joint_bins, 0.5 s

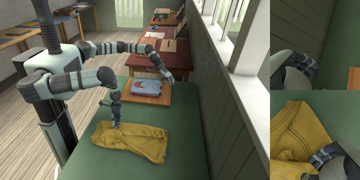R joints 98 -19 51 96 63 -7 -76, 326 -22 840, 12 -78 -61, -9 61 -79, 21, tips 13 23 104, 18 56 105, 4 56 105, -11 56 102. L joints 69 58 115 77 50 0 -116, 613 326 963, 18 0 -98, -80 58 -15, 44, tips 13 -11 104, 18 -68 105, 3 -68 105, -10 -68 102. Torso joints 787. Base. Camera 621 -679 1610, -19 80 -58, 98 22 -2

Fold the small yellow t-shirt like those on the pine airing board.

128 129 128 129 127 129 128 65 128 128 128 128 128 128 128 128 128 128 128 128 128 128 128 128 128 128 128 140 128 128 128 128 128 128 128 128 128 128 128 128 128 128 128 128
